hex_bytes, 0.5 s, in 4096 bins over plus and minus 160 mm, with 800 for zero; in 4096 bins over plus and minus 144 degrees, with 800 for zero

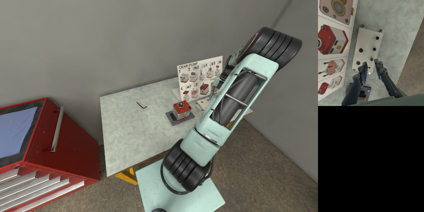R 403 568 550, -1 100 -1, 79 0 -62, 27. Base. Camera 662, 0 76 65, 100 0 0

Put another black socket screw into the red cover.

83A8289218018007F5CE8800800800
